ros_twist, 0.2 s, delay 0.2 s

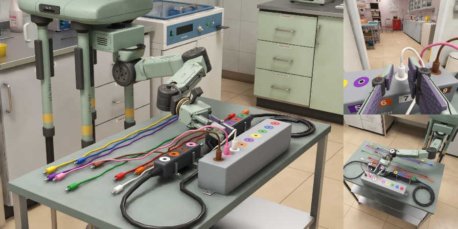R 927 -418 979, 97 -20 -17, -20 -98 -1, 26. Base. Camera 1705 -1760 1576, -55 77 -33, 81 59 1

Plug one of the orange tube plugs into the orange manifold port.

twist: {linear: {x: -0.107, y: 0.128, z: 0.035}, angular: {x: 0.41, y: 0.44, z: -0.40}}
gripper: {position: 0.026}
cmd_vel: {linear: {x: 0.000, y: 0.000}, angular: {z: 0.00}}
